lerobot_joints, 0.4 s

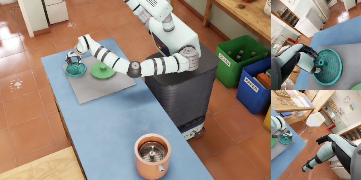R joints 158 71 -75 64 154 -146 87, 502 -279 418, 0 0 -100, 100 0 0, 81, tips 13 -10 103, 18 89 104, 3 90 105. L joints 110 17 -51 55 92 -86 40, 661 -121 55, 0 0 -100, -73 68 0, 33, tips 13 -17 104, 18 -62 105, 3 -62 105. Torso joints 106. Base. Camera 922 1114 1126, -32 -61 -73, -88 47 -1
{"right_j1.pos": 157.7, "right_j2.pos": 71.2, "right_j3.pos": -74.9, "right_j4.pos": 64.3, "right_j5.pos": 154.2, "right_j6.pos": -146.4, "right_j7.pos": 87.4, "right_grip.pos": 100, "right_thumb_x.pos": 12.6, "right_thumb_y.pos": -10.3, "right_thumb_z.pos": 103.3, "right_index_x.pos": 17.8, "right_index_y.pos": 89.0, "right_index_z.pos": 104.3, "right_middle_x.pos": 3.4, "right_middle_y.pos": 89.6, "right_middle_z.pos": 105.3, "left_j1.pos": 110.2, "left_j2.pos": 16.8, "left_j3.pos": -51.1, "left_j4.pos": 54.5, "left_j5.pos": 92.0, "left_j6.pos": -86.4, "left_j7.pos": 40.5, "left_grip.pos": 41, "left_thumb_x.pos": 12.7, "left_thumb_y.pos": -16.8, "left_thumb_z.pos": 104.2, "left_index_x.pos": 17.6, "left_index_y.pos": -62.1, "left_index_z.pos": 105.2, "left_middle_x.pos": 3.2, "left_middle_y.pos": -62.3, "left_middle_z.pos": 104.7, "t1.pos": 106.0, "forward.pos": 0.0, "left.pos": 0.0, "turn_left.pos": 0.0}

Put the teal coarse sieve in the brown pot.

{"right_j1.pos": 157.7, "right_j2.pos": 71.2, "right_j3.pos": -74.9, "right_j4.pos": 64.3, "right_j5.pos": 154.2, "right_j6.pos": -146.4, "right_j7.pos": 87.4, "right_grip.pos": 100, "right_thumb_x.pos": 12.6, "right_thumb_y.pos": -10.3, "right_thumb_z.pos": 103.3, "right_index_x.pos": 17.8, "right_index_y.pos": 89.0, "right_index_z.pos": 104.3, "right_middle_x.pos": 3.4, "right_middle_y.pos": 89.6, "right_middle_z.pos": 105.3, "left_j1.pos": 107.6, "left_j2.pos": 16.8, "left_j3.pos": -51.9, "left_j4.pos": 56.3, "left_j5.pos": 89.7, "left_j6.pos": -84.3, "left_j7.pos": 40.6, "left_grip.pos": 27, "left_thumb_x.pos": 12.8, "left_thumb_y.pos": -22.8, "left_thumb_z.pos": 104.3, "left_index_x.pos": 17.6, "left_index_y.pos": -55.2, "left_index_z.pos": 105.2, "left_middle_x.pos": 3.2, "left_middle_y.pos": -56.6, "left_middle_z.pos": 104.7, "t1.pos": 106.0, "forward.pos": 0.0, "left.pos": 0.0, "turn_left.pos": 0.0}
